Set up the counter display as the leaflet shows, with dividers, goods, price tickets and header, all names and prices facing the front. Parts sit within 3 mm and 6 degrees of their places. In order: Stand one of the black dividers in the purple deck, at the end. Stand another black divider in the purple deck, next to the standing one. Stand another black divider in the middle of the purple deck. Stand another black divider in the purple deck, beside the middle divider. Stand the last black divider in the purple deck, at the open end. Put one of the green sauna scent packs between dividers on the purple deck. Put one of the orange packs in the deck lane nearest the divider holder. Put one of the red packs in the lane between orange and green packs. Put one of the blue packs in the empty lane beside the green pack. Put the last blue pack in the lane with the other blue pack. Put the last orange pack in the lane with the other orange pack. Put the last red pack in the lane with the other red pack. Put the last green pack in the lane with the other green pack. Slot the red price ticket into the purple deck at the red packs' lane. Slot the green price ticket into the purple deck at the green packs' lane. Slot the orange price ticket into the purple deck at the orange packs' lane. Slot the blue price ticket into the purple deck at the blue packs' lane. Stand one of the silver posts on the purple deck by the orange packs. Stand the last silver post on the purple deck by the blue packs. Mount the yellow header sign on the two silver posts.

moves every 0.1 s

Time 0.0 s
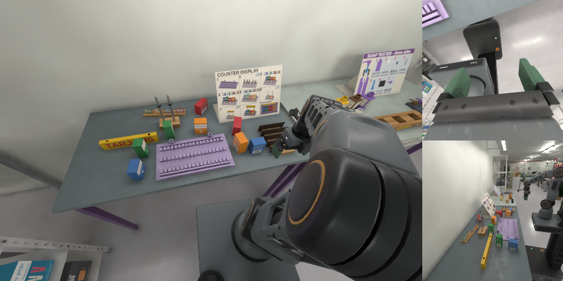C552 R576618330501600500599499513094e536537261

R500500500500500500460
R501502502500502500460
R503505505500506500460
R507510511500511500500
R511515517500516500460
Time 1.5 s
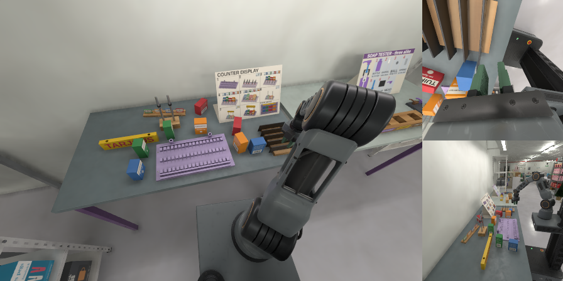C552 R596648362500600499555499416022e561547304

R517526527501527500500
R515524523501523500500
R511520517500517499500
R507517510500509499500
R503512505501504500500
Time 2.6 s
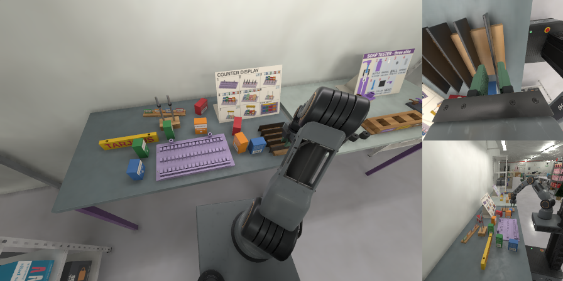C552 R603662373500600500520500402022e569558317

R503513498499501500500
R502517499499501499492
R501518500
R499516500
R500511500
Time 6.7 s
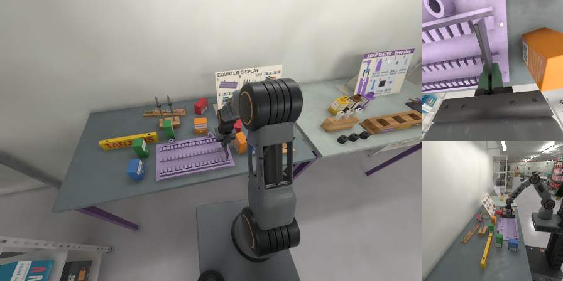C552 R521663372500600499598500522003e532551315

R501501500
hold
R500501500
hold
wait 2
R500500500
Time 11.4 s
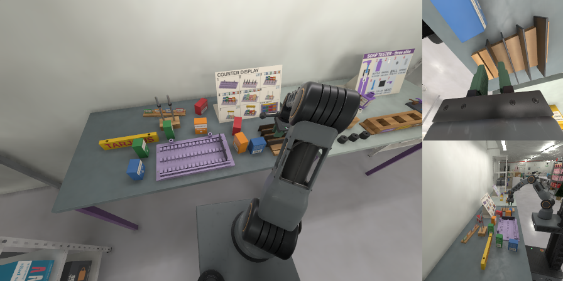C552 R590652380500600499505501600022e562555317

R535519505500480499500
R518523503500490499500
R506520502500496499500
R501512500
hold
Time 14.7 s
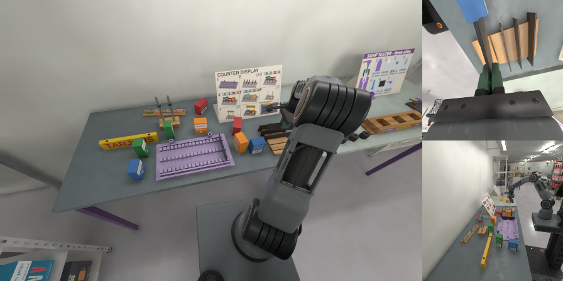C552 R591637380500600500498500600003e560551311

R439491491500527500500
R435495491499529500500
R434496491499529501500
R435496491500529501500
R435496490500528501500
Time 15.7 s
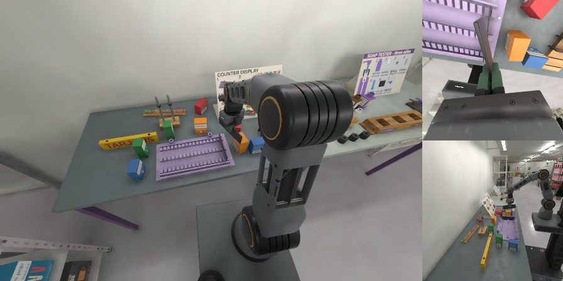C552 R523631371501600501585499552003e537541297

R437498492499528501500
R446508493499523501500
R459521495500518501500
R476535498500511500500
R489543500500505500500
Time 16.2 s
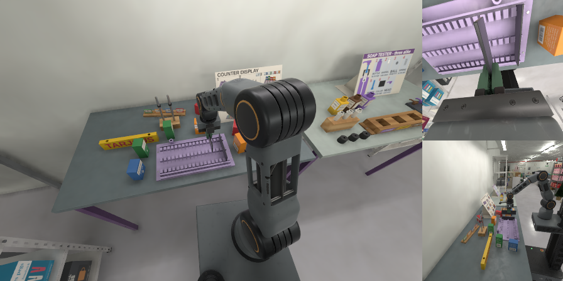C552 R501639368501600500597499522003e528544301

R497547501
R500546500
R500538500
R500527500
R500516500
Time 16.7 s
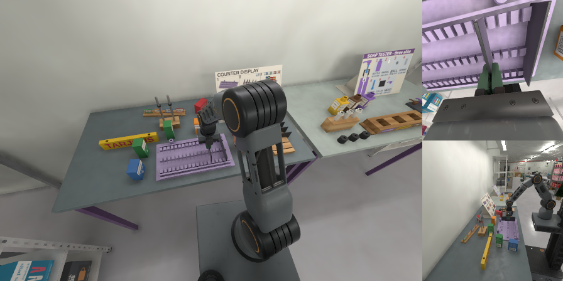C552 R500661368500600500598500521003e524550311

R500508500
R500503500
hold
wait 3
R501501500
R501504501
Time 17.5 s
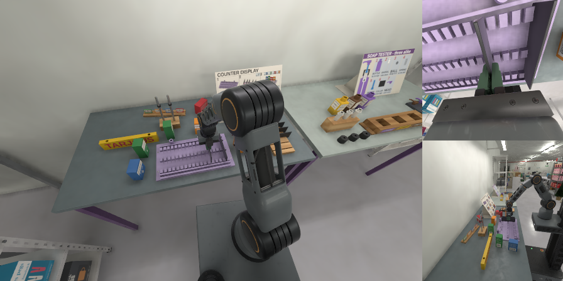C552 R501662368500600500598500521003e523551313

R500505501
R500505500
R500505500
R500506500
R500506500
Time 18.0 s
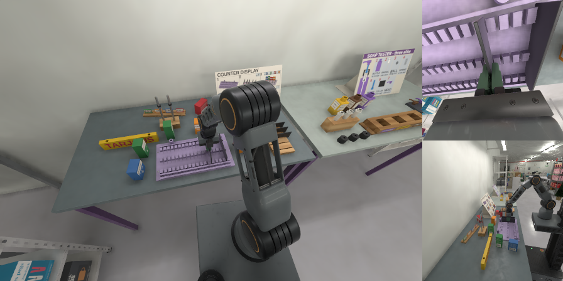C552 R501665368500600500598500521003e522553314

R500506500
R500506500
R500505500
R500505500
R500506500
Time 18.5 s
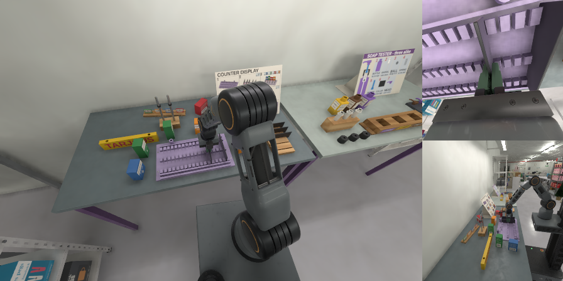C552 R501668368500600500598500521003e522554316

R500505500
hold
hold
R501502500500500500510
R501502500500500500509
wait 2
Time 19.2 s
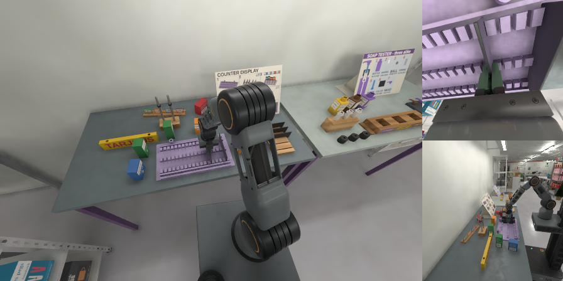C552 R501670368500600500598500521004e522555317

hold
hold
R500497499
R500490500
R500480500
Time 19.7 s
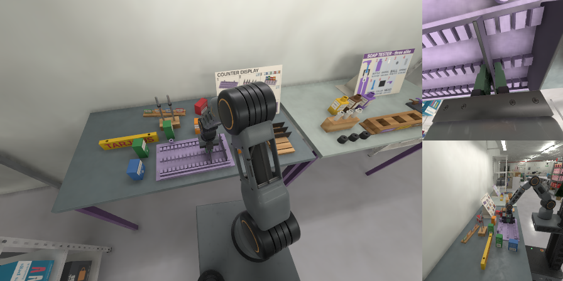C552 R501668368500600500598500521012e522554316

R500466500
R503456500500498500510
R509454502500495500500
R521463505500491500500
R537479509499484500500
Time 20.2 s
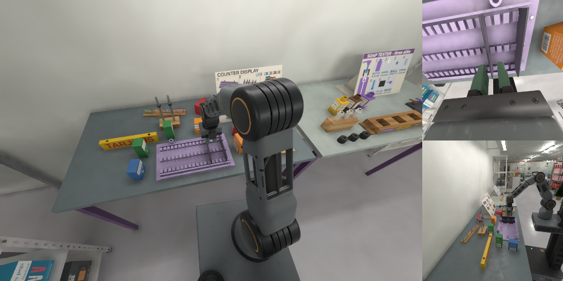C552 R503650369500600501597500526021e528546306

R549493512499478500500
R556501514500475500500
R559504515501473500500
R561505515500473500500
R561505515500473499500
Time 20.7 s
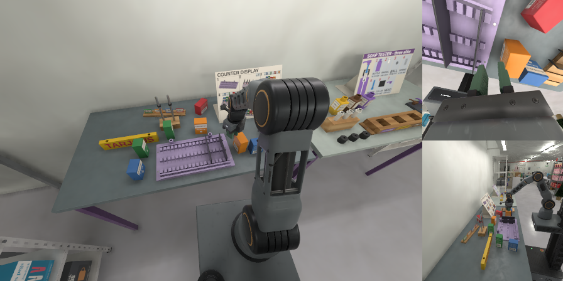C552 R534647376499600500574501567022e539546308

R560506515501473499500
R560506515501472499500
R562506515500472499500
R561505516500473499500
R560505515501473500500
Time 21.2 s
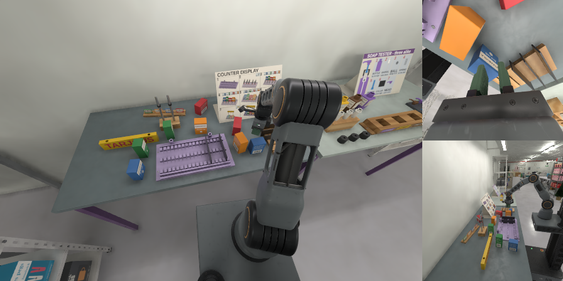C552 R565650383500600500534500594022e551551315

R561505516501472500500
R561506515500473499500
R557508514500475499500
R547513512501479499500
R534518509501484499500
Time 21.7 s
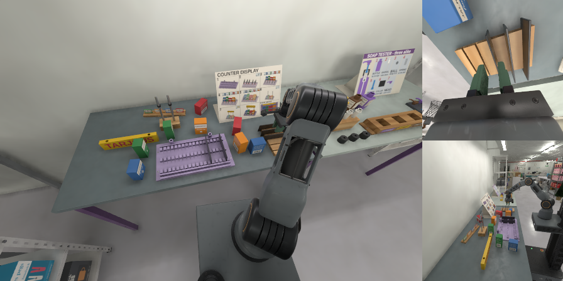C552 R595654390499600500488500599022e565561323

R518521505500491499500
R507519502
R501512501
R499505501
R499502500
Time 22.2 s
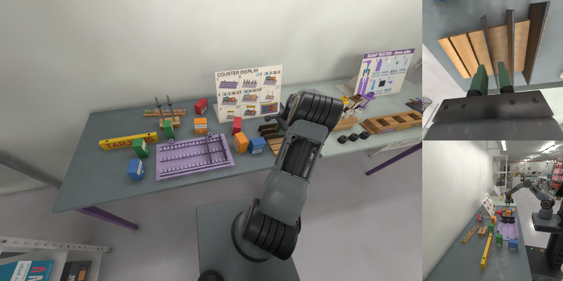C552 R600661392500600500480500598022e568567326

hold
hold
hold
R500505501
R500510501
R499514500
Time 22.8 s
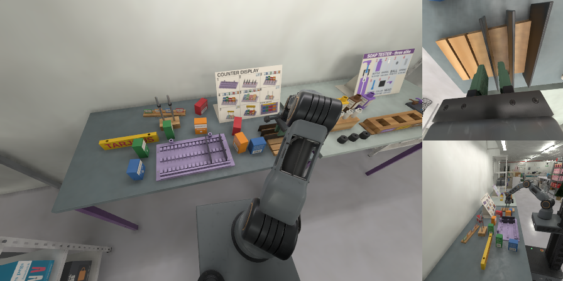C552 R600664392500600500481500598022e568568327

R499515500500500500492
R500517500
R501517500
R500511500
hold
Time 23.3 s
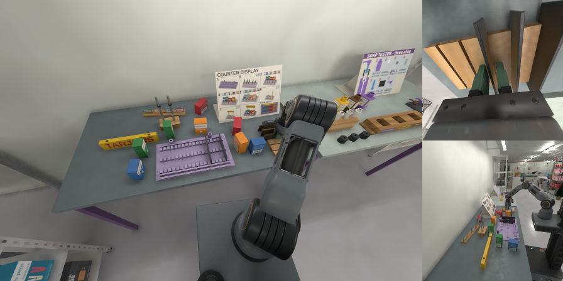C552 R600672392500600500481500598014e569572330

hold
R500500500500500500486
hold
hold
hold
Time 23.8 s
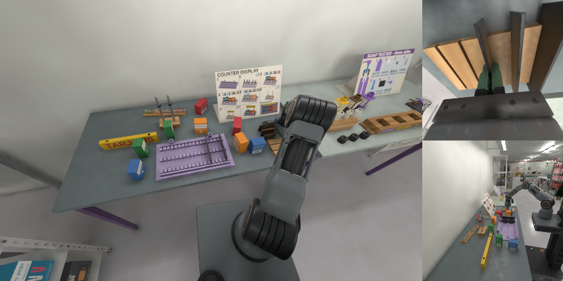C552 R600672392500600500481500598004e569572330

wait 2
R500493500
R500484500
R500468500
R498456499
R491449497500503501500
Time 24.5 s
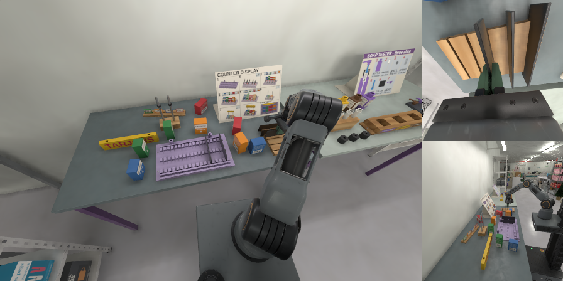C552 R600660392500600500481500598003e567566326

R480450495500507501500
R465460492500512500500
R452471488499517500500
R444478486499520500500
R442481486500521500500
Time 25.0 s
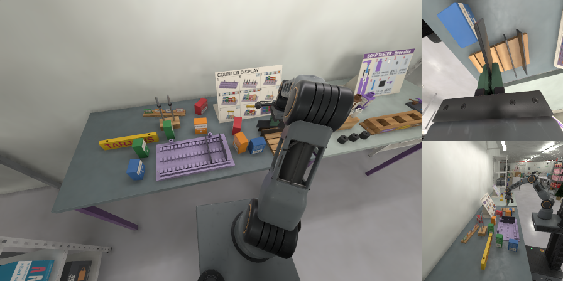C552 R580640387500600500505500600003e556552315

R441483486500522501500
R440484486500522501500
R440488486499522501500
R440492486499522500500
R439497486500522500500
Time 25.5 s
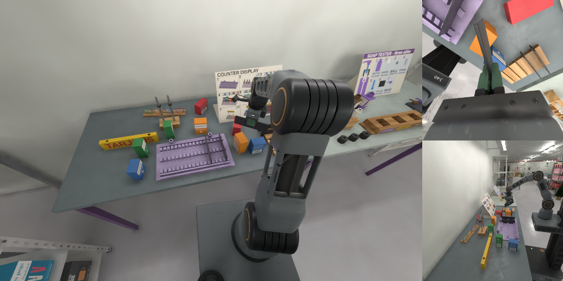C552 R549633380501600500543500590003e543544304

R438501485500522501500
R439506485500522501500
R440511486499522501500
R440516487500522500500
R441520487500521500500
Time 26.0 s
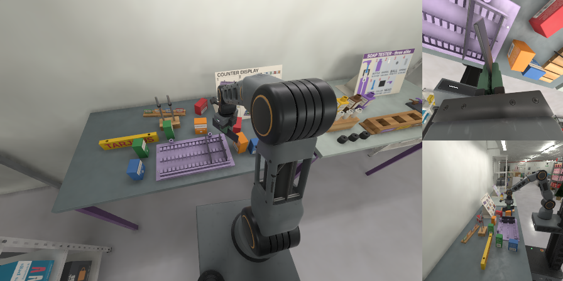C552 R517636372501600500575499566003e534543301

R442523487500520501500
R443525487500521501500
R443526487500521501500
R444526488500520501500
R451528490500517500500
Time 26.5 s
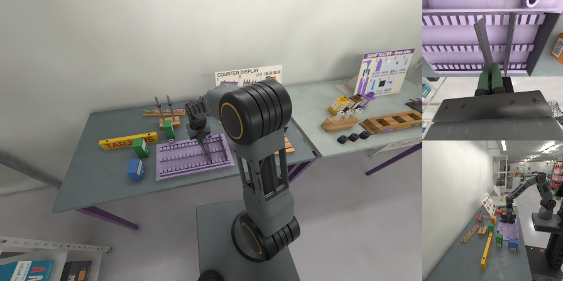C552 R487649365501600500594499535003e521548305

R461531492500514500500
R476530495500509501500
R490525498500504501500
R498515500
R500508500
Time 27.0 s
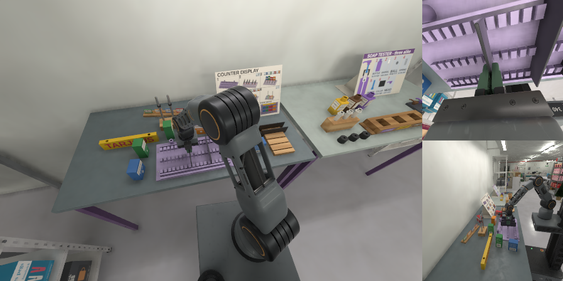C552 R476662363500600500598500521003e512554311

hold
R500502500
hold
R500501500
hold
hold
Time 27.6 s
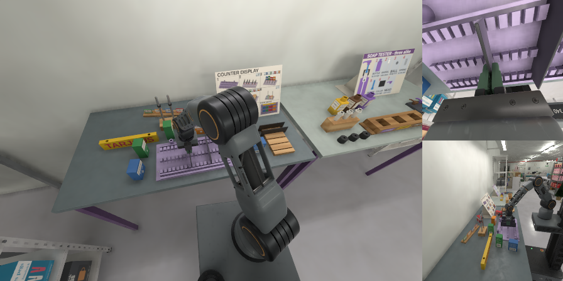C552 R476663363500600500598500522003e512555311

hold
R500500501
hold
R499501501
R499503500
R500505500
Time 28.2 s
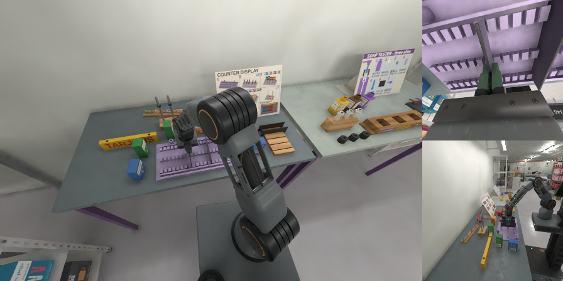C552 R476663363500600500598500522003e511555312

R501506500
R500506500
R500506500
R500505500
R500505500
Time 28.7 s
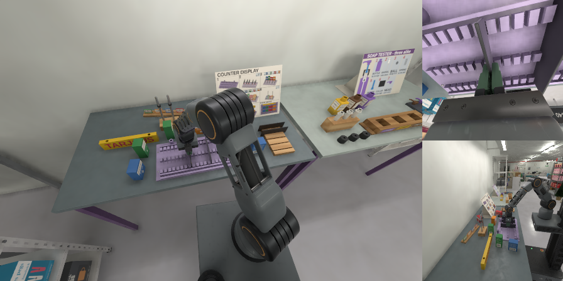C552 R476667363500600500598500522003e511557313

R500506500
R500506500
R500504500
R500502500
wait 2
R500501500500500500510
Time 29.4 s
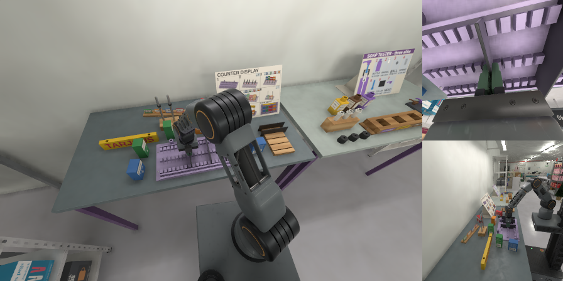C552 R476669363500600500598500522003e510558314

R500501500500500500509
hold
hold
R500497500
R500490500
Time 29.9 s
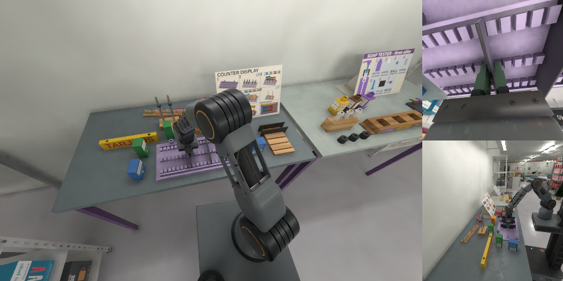C552 R476668363500600500598500522012e510558314

R501478500
R501461500
R505451501500499500510
R514454504500495500500
R528467509500490500500
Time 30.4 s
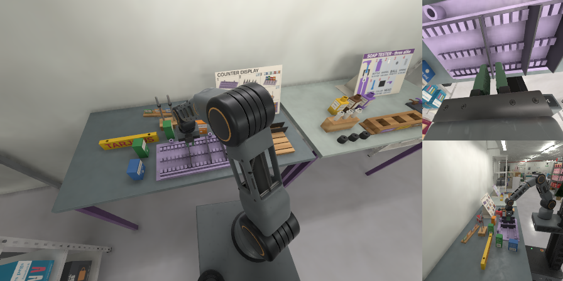C552 R480648365500600501596500526019e517549306

R544484515500484500500
R556496518500479500500
R562503520500477500500
R563504520500477500500
R564505520500476500500
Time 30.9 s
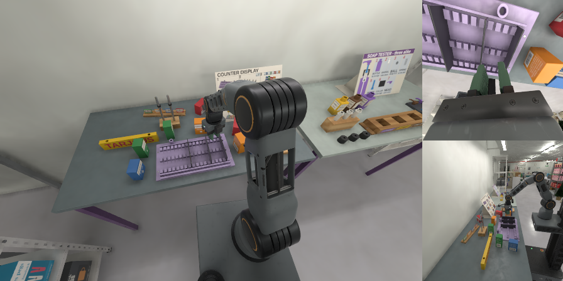C552 R510646374499600500580501560022e529546307

R564505520500476499500
R564505521501476499500
R564505521501476499500
R564505521500477500500
R564505521500477500500
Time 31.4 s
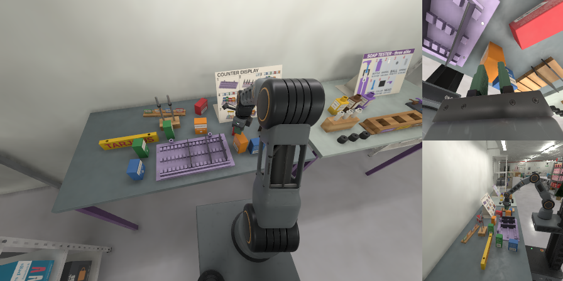C552 R540649383499600500551500586022e541549314

R564505521500476499500
R564505521501476499500
R564505522501476499500
R565505522500476499500
R564505521500477499500
